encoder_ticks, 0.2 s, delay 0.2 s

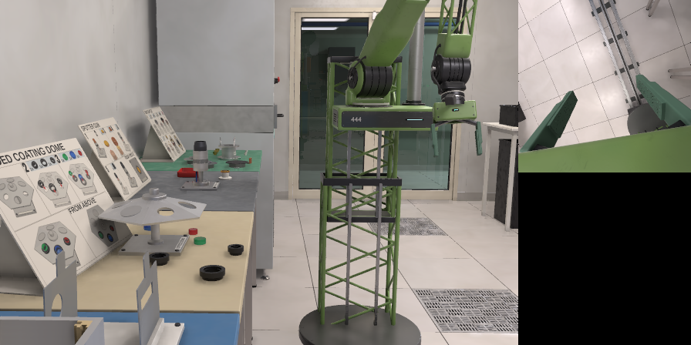R joints -18 42 145 12 -28 -165, 614 151 222, 37 2 -93, -14 -99 -7, 104. Torso joints 895. Base. Camera 2158 -368 417, -99 -2 -16, -2 100 0
1848,2524,3696,2183,1727,173,104,895,0,0,2048

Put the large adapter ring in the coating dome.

1848,2524,3697,2182,1726,173,104,895,-2,0,2037
